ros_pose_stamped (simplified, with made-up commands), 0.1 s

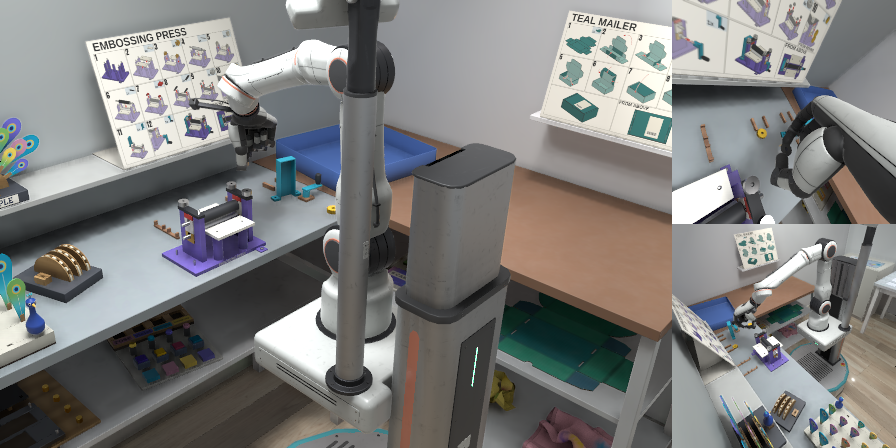R 572 -140 168, 1 -1 -100, 63 -78 1, 9, tips 24 45 154, 25 86 156, 9 64 89, -14 61 80, -31 59 72. Base. Camera -752 971 889, 60 -66 -46, -73 -68 2
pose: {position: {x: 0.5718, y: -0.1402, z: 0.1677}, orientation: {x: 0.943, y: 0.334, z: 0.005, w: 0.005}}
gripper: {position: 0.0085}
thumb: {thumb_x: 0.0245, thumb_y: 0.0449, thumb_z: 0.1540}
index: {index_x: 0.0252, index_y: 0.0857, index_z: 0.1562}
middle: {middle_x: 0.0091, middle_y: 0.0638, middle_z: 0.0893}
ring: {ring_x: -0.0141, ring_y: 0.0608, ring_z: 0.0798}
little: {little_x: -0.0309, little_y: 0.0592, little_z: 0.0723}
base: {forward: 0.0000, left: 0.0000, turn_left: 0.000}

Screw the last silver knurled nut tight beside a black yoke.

pose: {position: {x: 0.5546, y: -0.0953, z: 0.1817}, orientation: {x: 0.927, y: 0.375, z: 0.005, w: 0.001}}
gripper: {position: 0.0000}
thumb: {thumb_x: 0.0254, thumb_y: 0.0532, thumb_z: 0.1511}
index: {index_x: 0.0269, index_y: 0.0773, index_z: 0.1524}
middle: {middle_x: 0.0092, middle_y: 0.0635, middle_z: 0.0896}
ring: {ring_x: -0.0143, ring_y: 0.0617, ring_z: 0.0794}
little: {little_x: -0.0301, little_y: 0.0588, little_z: 0.0729}
